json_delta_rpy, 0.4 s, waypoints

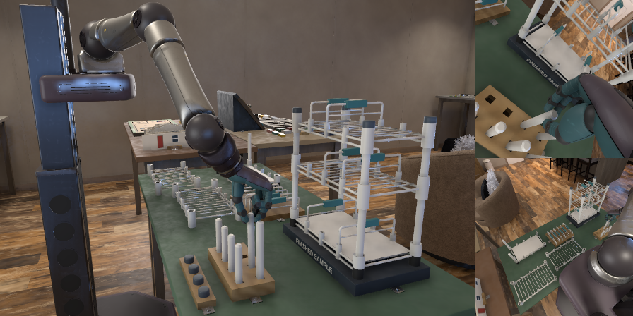R 360 -549 156, 0 0 -100, 99 15 0, 9, tips 15 33 124, 24 56 125, 7 56 125, -10 40 65, -21 40 59. Base. Camera 83 -1282 481, 31 92 -23, 95 -32 -1

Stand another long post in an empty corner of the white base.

{"arm": {"position": {"x": 3.1, "y": 5.8, "z": 37.9}, "rotation": {"roll": 0.1, "pitch": 0.1, "yaw": 0.7}, "grip": 0.00, "thumb": {"thumb_x": 0.8, "thumb_y": 11.9, "thumb_z": -3.3}, "index": {"index_x": -1.1, "index_y": -5.3, "index_z": -1.8}, "middle": {"middle_x": -0.7, "middle_y": -4.6, "middle_z": -2.0}, "ring": {"ring_x": 0.1, "ring_y": -0.1, "ring_z": -5.0}, "little": {"little_x": 0.9, "little_y": 0.0, "little_z": -3.7}}, "base": {"forward": -0.1, "left": -0.1, "turn_left": 0.0}}
